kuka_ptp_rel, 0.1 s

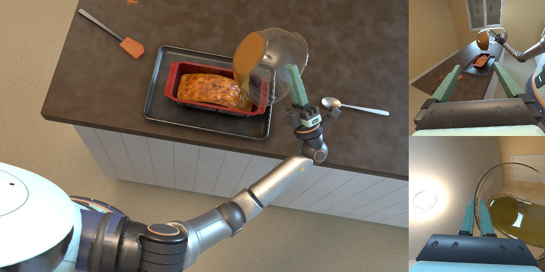R joints 25 26 38 74 -49 73 12, 506 -454 1199, 58 48 66, 50 43 -75, 10. L joints 17 45 31 133 -67 78 -17, 348 201 1234, 44 -88 -16, -90 -44 -3, 80. Torso joints 377. Camera -8 -280 1995, 37 0 -93, 16 -99 6

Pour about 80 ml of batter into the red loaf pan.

R: PTP_REL {A1 -0.01, A2 -0.56, A3 0.61, A4 -0.56, A5 0.49, A6 -0.15, A7 0.41}
R: GRIP(0.0)
